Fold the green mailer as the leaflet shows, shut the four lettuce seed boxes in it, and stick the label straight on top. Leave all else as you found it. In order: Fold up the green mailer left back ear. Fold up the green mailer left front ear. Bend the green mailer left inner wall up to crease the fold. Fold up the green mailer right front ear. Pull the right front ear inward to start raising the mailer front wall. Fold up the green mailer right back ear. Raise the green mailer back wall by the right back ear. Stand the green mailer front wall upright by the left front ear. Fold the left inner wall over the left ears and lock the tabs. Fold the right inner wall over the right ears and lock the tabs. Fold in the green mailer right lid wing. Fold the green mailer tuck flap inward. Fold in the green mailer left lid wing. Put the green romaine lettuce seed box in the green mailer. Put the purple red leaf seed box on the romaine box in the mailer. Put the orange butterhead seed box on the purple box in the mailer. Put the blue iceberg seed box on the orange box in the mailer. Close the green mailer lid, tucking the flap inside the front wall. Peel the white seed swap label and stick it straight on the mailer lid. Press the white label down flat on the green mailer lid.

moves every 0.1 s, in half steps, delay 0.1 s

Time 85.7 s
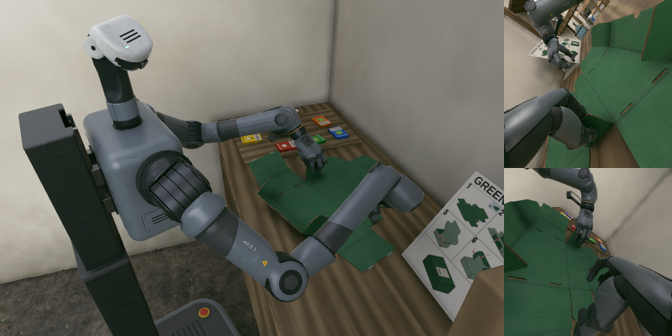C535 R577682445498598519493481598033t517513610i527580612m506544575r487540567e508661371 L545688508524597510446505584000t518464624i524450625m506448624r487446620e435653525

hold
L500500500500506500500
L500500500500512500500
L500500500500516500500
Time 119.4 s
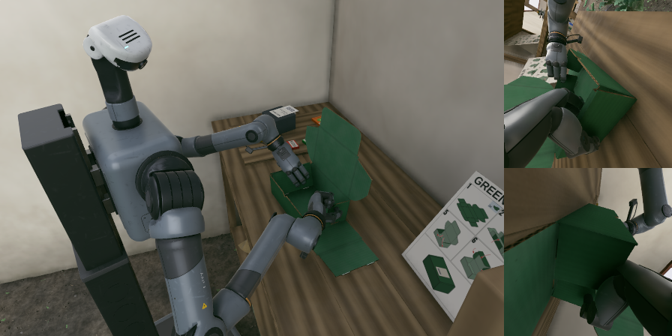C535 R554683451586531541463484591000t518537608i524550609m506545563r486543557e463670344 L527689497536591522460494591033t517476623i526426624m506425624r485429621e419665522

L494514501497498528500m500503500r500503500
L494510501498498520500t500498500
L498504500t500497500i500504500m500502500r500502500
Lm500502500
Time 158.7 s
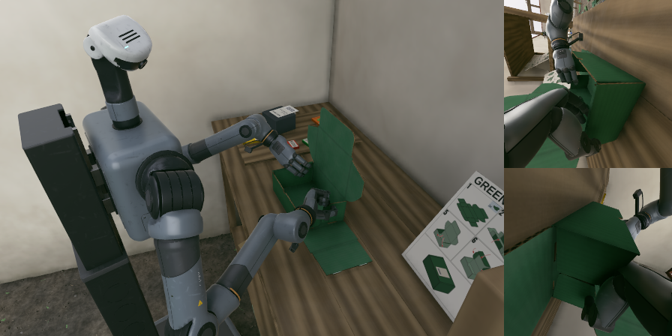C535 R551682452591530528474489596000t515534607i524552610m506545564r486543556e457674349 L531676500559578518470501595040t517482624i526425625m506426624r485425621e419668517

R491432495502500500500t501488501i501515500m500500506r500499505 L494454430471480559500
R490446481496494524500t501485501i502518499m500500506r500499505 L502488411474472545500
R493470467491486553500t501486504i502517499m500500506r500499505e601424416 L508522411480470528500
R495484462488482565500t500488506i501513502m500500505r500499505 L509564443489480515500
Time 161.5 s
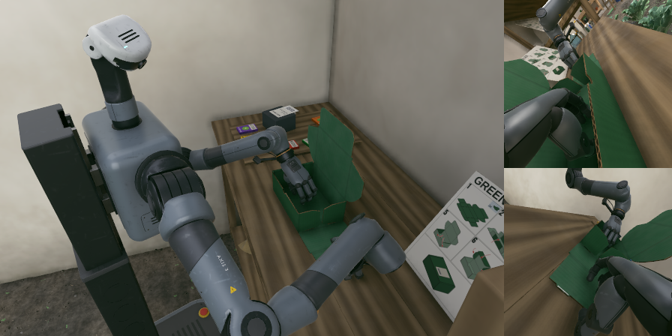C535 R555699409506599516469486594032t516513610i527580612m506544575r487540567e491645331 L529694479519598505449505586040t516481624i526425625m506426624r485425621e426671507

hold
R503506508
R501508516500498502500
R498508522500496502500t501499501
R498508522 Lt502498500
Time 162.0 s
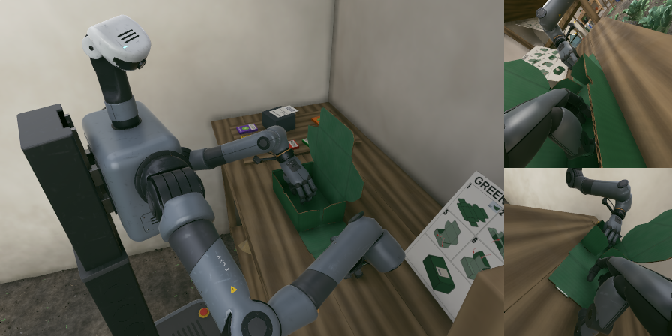C535 R555699411506599516468487594033t517513610i527580612m506544575r487540567e492645332 L529694479519598506449505586040t516481624i526425625m506426624r485425621e426671507

R497506516
R497506514
R497506514t500502500 L502518504
Rt500503500 Lt502496499
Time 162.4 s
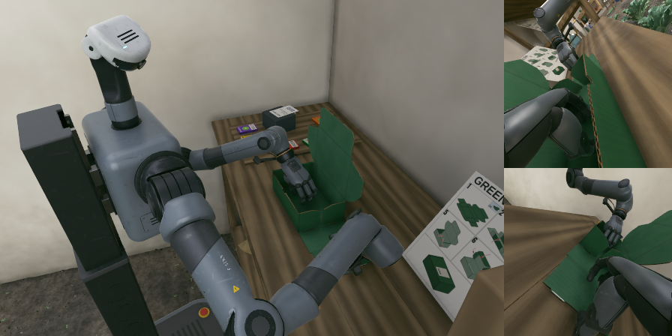C535 R554698412506599515468488594036t518510611i527580612m506544575r487540567e493645332 L529694479519598506449505586041t516482624i526425625m506426624r485425621e426671507

R499506512t500504500
hold
Rt500505499 L502516504t502496500
R499504508508500503500t499506499 Lt502495500
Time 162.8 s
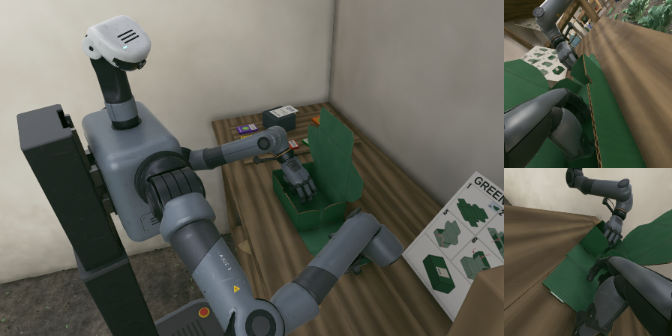C535 R554698413506599515468488594036t518509611i527580612m506544575r487540567e493645332 L529694479519598506449505586040t516482623i526425625m506426624r485425621e426671507

R498500504519500506500t499507498
R498494502527498510500
R498490500531496511500t500507498 L502516500t503495500
R498484502535496511500
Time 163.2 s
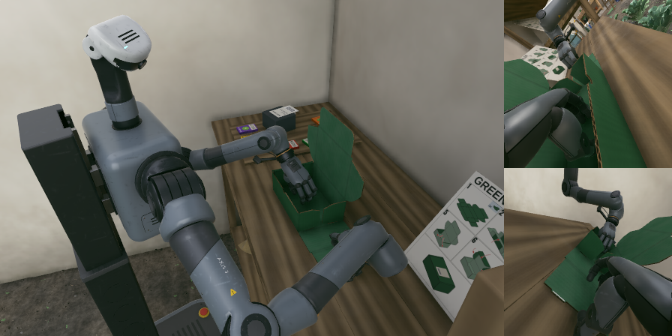C535 R554697412500595530468471590034t517511611i527580612m506544575r487540567e490649333 L530694479519598506448505586040t517482623i526425625m506426624r485425621e426671507

R500478502539496512500
R498472504541494514500t501507498
R499468506539494512500t501507498 Lt503494500
R499462510535494511500
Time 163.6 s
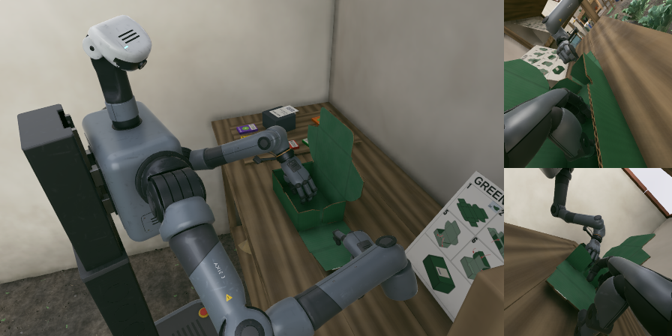C535 R554690412492583555469445578033t516513610i527580612m506544575r487540567e488654336 L530694479519598506449505586041t516483623i526425625m506426624r485425621e426671507

R495456513531494511500 Lt503492500
R494448521527496510500e501508510
R492440527525496510500t502503500e501506506
R491438535521498508500t502502501e501506506 Lt503492500
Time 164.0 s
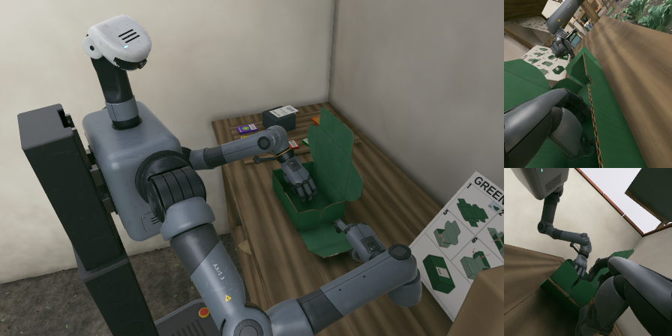C535 R552679416485570570472429565029t517517609i527580612m506544575r487540567e489656338 L529694479519598506448505586040t517482624i526425625m506426624r485425621e426671507

R490438543514498505500t501498501
R487442551510498503500t500496501
R483450558510500503500t499496501 Lt503493500
R485466558
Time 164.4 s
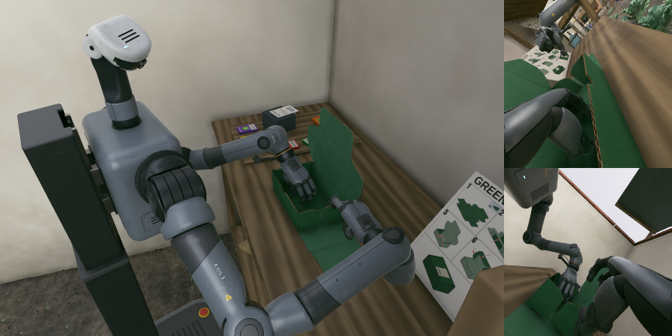C535 R549666427482563576473423558032t518514610i527580612m506544575r487540567e489658340 L529694480519598506448505586039t517481624i526425625m506426624r485425621e426671507

R489482551
R493492535502500502500
Lt503493499
R502502502
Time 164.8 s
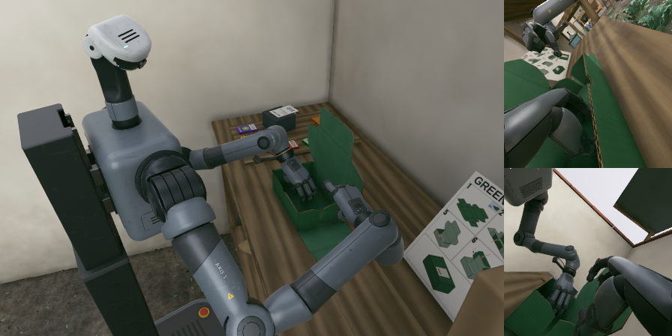C535 R546663434482562577474422557033t517513610i527580612m506544575r487540567e489659342 L529694480519598506449505586039t517481624i526425625m506426624r485425621e426671507

R504502500500500500500
hold
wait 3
R504504500
R506504499 Lt503492499
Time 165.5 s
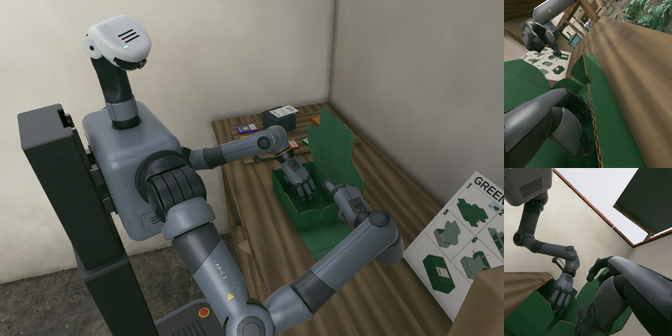C535 R547663434482562577474422557033t517513610i527580612m506544575r487540567e489659342 L529694480519598506449505586040t517481624i526425625m506426624r485425621e426671507

hold
R504504502
hold
hold
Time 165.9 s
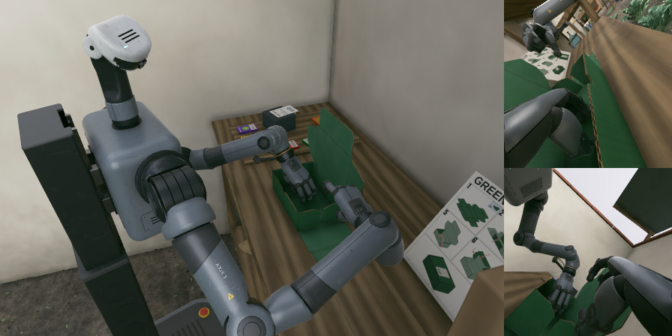C535 R547663434482562577474422557033t517513610i527580612m506544575r487540567e490659342 L529694480519598506449505586040t517481624i526425625m506426624r485425621e426671507

R516520460473504492500e505464465
R531542421448506485500e506434439
R534554407438508482500e505426441 Lt503492499
R530566417438508482500e502434454
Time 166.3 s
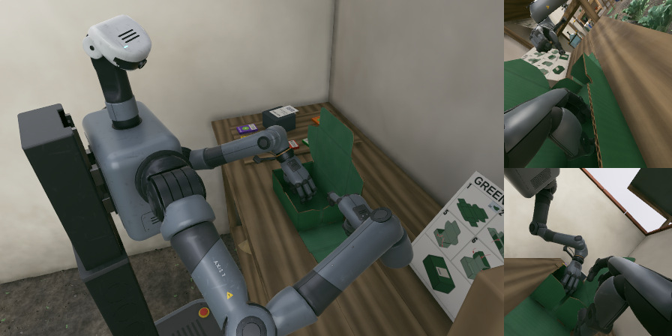C535 R552671420491583555470445578033t517513610i527580612m506544575r487540567e490648333 L529694480519598506449505586039t517481623i526425625m506426624r485425621e426671507

R523582446442508483500e505450469
R514598473450506485500e509470485
R507592491465504489500
R504578500477502494500 Lt504492499
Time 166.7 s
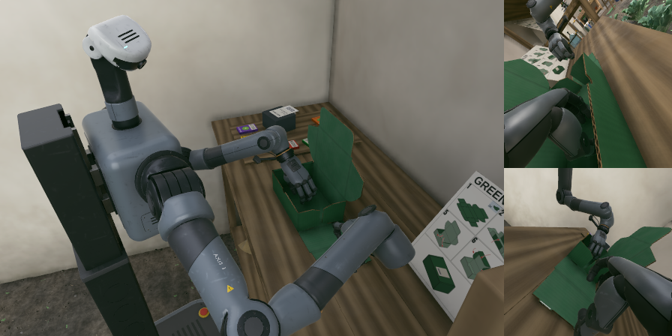C535 R555690410503597523469479593033t517513610i527580612m506544575r487540567e492641329 L529694480519598506449505586039t517481623i526425625m506426624r485425621e426671507

R502558502486502497500
R502542504492502497500
R502522504
hold
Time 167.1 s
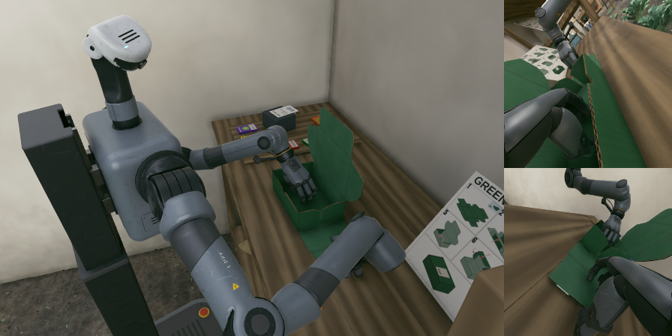C535 R555699410506599515470487594032t517513610i527580612m506544575r487540567e493643330 L529694480519598506449505586039t517481623i526425625m506426624r485425621e426671507

hold
R499508508502498502500 Lt504492500
R495510514
R494510519
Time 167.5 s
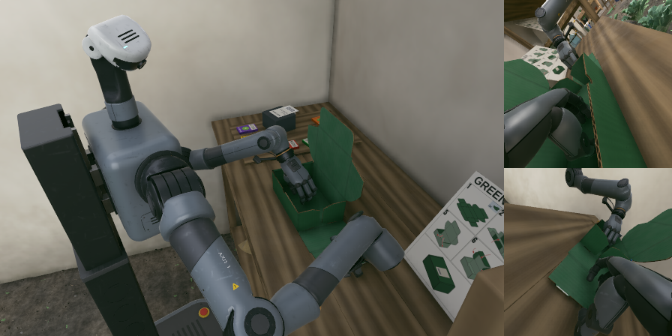C535 R554699411506599515469487594032t517513609i527580612m506544575r487540567e493643331 L529694480519598506449505586040t517481624i526425625m506426624r485425621e426671507

R494508521500498502500 Lt504491500
R495506516t501499502
R495506514
R497506512 L502518500t504490499
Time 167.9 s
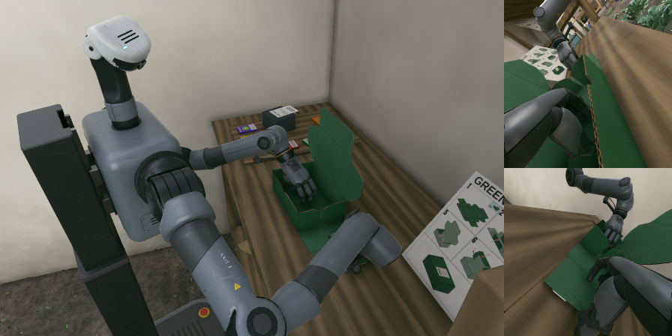C535 R554699413506599514469488594035t517510611i527580612m506544575r487540567e493643331 L530694479519598506449505586041t517482624i526425625m506426624r485425621e426671507

R497508512t501503500 Lt504489499
Rt501504500 L502518500t504489498
hold
R497508510506500503500t501505499
R499504506513500505500t501506499
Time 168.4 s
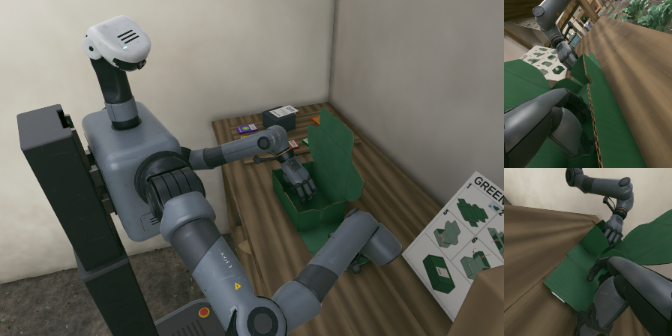C535 R554698413506599514468489594036t517509611i527580612m506544575r487540567e494643331 L529694480519598506449505586040t517481624i526425625m506426624r485425621e426671507

R498500502521498508500
R498494502529498509500t500506499
R498490502535498511500t500506499 L502516496
R498484502537496513500t500507498
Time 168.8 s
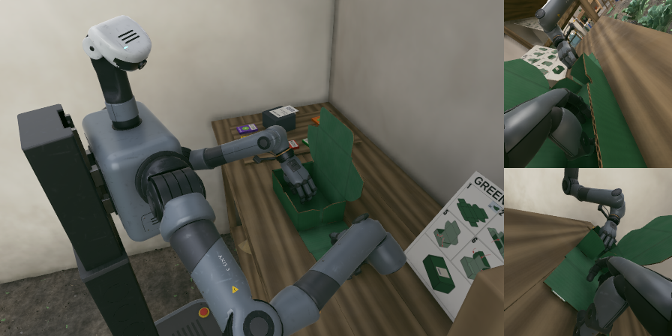C535 R554697413502596529469473591035t517510611i527580612m506544575r487540567e490647332 L529694480519598506449505586039t517481623i526425625m506426624r485425621e426671507

R498478502539494514500
R498470502541494512500t501507498 L502516498
R498466504539496512500
R499460510535496511500e499516516
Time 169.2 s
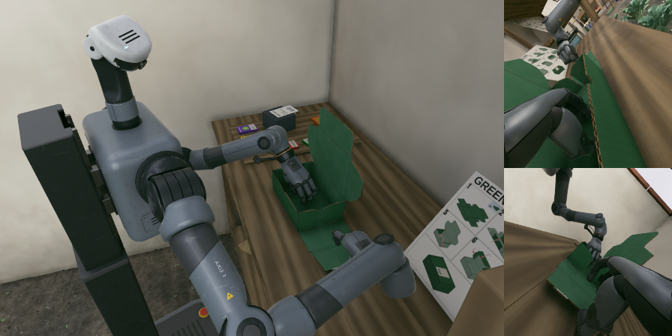C535 R554691412493584554470447579032t516513609i527580612m506544575r487540567e489653335 L529694480519598506449505586039t517480623i526425625m506426624r485425621e426671507

R497452514531496511500t502504500
R494444521527496510500 Lt503492499
R492440527525496508500t501503501
R489436537521496506500t501502501 Lt503492500
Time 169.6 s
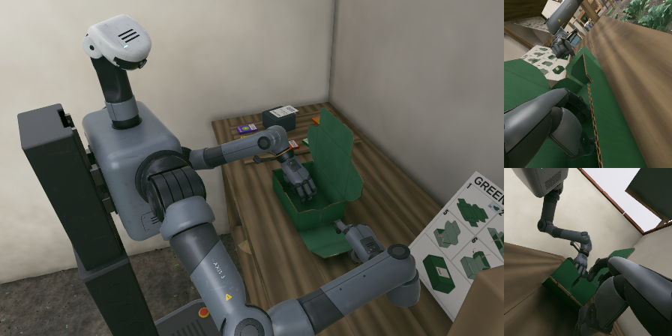C535 R553680416486571569472430566030t517515609i527580612m506544575r487540567e489655338 L529694480519598506449505586038t517480623i526425625m506426624r485425621e426671507

R488436547514498505500t501500501
R485444556510500503500e504500504 Lt503493500
R484454562508500503500t500499501e507502505
R485470558t500499501e507506509
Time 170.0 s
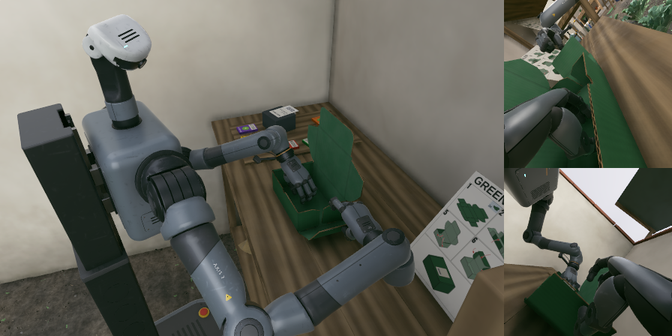C535 R549667426483563575474423559030t518515610i527580612m506544575r487540567e490656339 L529694480519598506449505586038t517480624i526425625m506426624r485425621e426671507

R488484547504500502500t499498501e505506510
R495494529e503504506 Lt503494499
Rt499499500e500502504
hold
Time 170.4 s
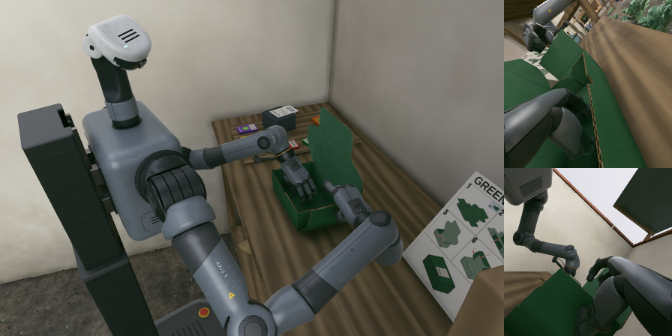C535 R546663435482562577474422557032t518513611i527580612m506544575r487540567e490657340 L529694480519598506449505586038t517480624i526425625m506426624r485425621e426671507

hold
hold
Rt500500499
Lt503494500
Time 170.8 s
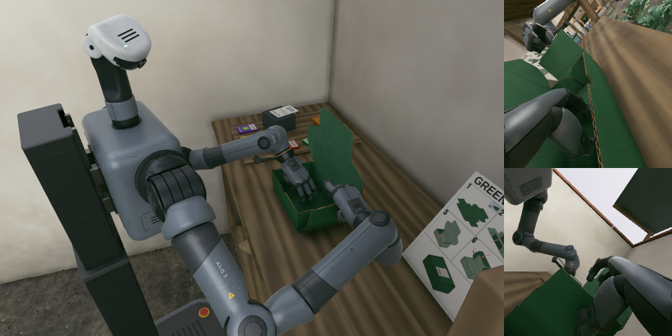C535 R546663434483561577474422557033t517512611i527580612m506544575r487540567e490657340 L530694480519598506449505586039t517481623i526425625m506426624r485425621e426670507

Rt500499502i500503504m500500504r500500501
Rt500492510i501512511m500505523r500499513
Rt500483513i502520512m500528543r500511538
Rt500480508i501518507m500552542r497547552
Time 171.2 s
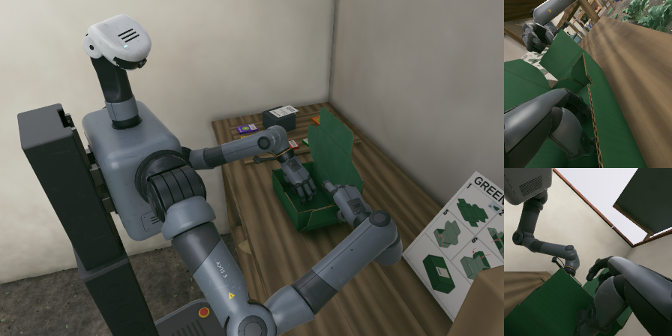C535 R546663434483561577474422557044t517507617i528589621m506546591r487538576e490657340 L530694479519598506449505586039t517481624i526425625m506426624r485425621e426670507

Rt500485502i501509502m500551524r495564538
Rt500492499i500505499m500535506r496547514
Rt500496499m500517500r498521499
Rr499510498
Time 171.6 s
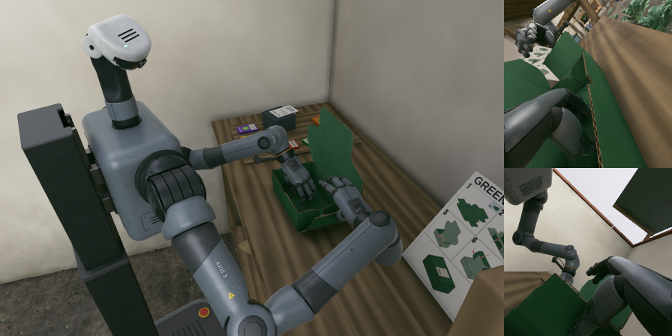C535 R546663434483561577474422557096t517487622i529605624m506602625r483598623e490656340 L530694479519598506449505586039t517481624i526425625m506426624r485425621e426670507

hold
R509512485494500499500t500501500i500496501m500495499r500496499
R520530454484502495500i499490501m500489499r501489500 Lt503494500
R528542431475504492500t500502501i499489501m500489500r501489500
